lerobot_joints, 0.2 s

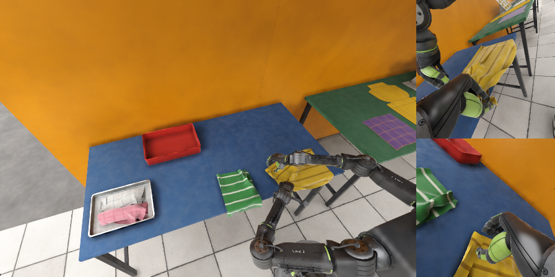R joints 84 -10 -93 52 57 -58 62, 597 164 856, -1 10 -100, 98 22 1, 38, tips 15 20 124, 21 72 125, 4 73 125, -12 74 122, -27 75 109. L joints 55 65 -73 119 72 -37 10, 422 153 819, 0 -22 -98, -70 69 -16, 0, tips 17 -36 125, 17 -51 126, 7 -45 63, -10 -43 56, -22 -42 51. Torso joints 354. Base. Camera 58 747 1909, 64 -20 -74, -31 -95 -2
{"right_j1.pos": 83.9, "right_j2.pos": -10.0, "right_j3.pos": -93.2, "right_j4.pos": 52.4, "right_j5.pos": 56.9, "right_j6.pos": -58.4, "right_j7.pos": 62.0, "right_grip.pos": 40, "right_thumb_x.pos": 15.2, "right_thumb_y.pos": 20.0, "right_thumb_z.pos": 124.4, "right_index_x.pos": 20.9, "right_index_y.pos": 72.5, "right_index_z.pos": 125.1, "right_middle_x.pos": 4.0, "right_middle_y.pos": 73.4, "right_middle_z.pos": 125.3, "right_ring_x.pos": -12.0, "right_ring_y.pos": 73.5, "right_ring_z.pos": 121.9, "right_little_x.pos": -27.5, "right_little_y.pos": 75.4, "right_little_z.pos": 109.4, "left_j1.pos": 55.4, "left_j2.pos": 64.8, "left_j3.pos": -73.3, "left_j4.pos": 119.2, "left_j5.pos": 71.6, "left_j6.pos": -37.2, "left_j7.pos": 10.1, "left_grip.pos": 0, "left_thumb_x.pos": 16.8, "left_thumb_y.pos": -36.4, "left_thumb_z.pos": 124.8, "left_index_x.pos": 16.6, "left_index_y.pos": -51.1, "left_index_z.pos": 125.5, "left_middle_x.pos": 6.6, "left_middle_y.pos": -45.4, "left_middle_z.pos": 62.5, "left_ring_x.pos": -10.1, "left_ring_y.pos": -43.2, "left_ring_z.pos": 55.8, "left_little_x.pos": -21.9, "left_little_y.pos": -41.8, "left_little_z.pos": 50.6, "t1.pos": 354.0, "forward.pos": 0.0, "left.pos": 0.0, "turn_left.pos": 0.0}

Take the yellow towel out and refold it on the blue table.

{"right_j1.pos": 83.4, "right_j2.pos": -11.6, "right_j3.pos": -93.6, "right_j4.pos": 52.1, "right_j5.pos": 53.5, "right_j6.pos": -62.1, "right_j7.pos": 67.4, "right_grip.pos": 35, "right_thumb_x.pos": 15.2, "right_thumb_y.pos": 21.0, "right_thumb_z.pos": 124.4, "right_index_x.pos": 20.9, "right_index_y.pos": 72.5, "right_index_z.pos": 126.1, "right_middle_x.pos": 4.0, "right_middle_y.pos": 72.4, "right_middle_z.pos": 125.3, "right_ring_x.pos": -12.1, "right_ring_y.pos": 72.4, "right_ring_z.pos": 121.9, "right_little_x.pos": -27.4, "right_little_y.pos": 74.0, "right_little_z.pos": 109.3, "left_j1.pos": 55.3, "left_j2.pos": 64.8, "left_j3.pos": -73.3, "left_j4.pos": 119.1, "left_j5.pos": 71.6, "left_j6.pos": -37.2, "left_j7.pos": 10.1, "left_grip.pos": 0, "left_thumb_x.pos": 18.8, "left_thumb_y.pos": -66.4, "left_thumb_z.pos": 111.2, "left_index_x.pos": 22.6, "left_index_y.pos": -22.3, "left_index_z.pos": 110.6, "left_middle_x.pos": 6.6, "left_middle_y.pos": -45.2, "left_middle_z.pos": 63.1, "left_ring_x.pos": -10.2, "left_ring_y.pos": -43.5, "left_ring_z.pos": 55.7, "left_little_x.pos": -21.5, "left_little_y.pos": -41.8, "left_little_z.pos": 50.6, "t1.pos": 354.4, "forward.pos": 0.1, "left.pos": 0.2, "turn_left.pos": 0.0}
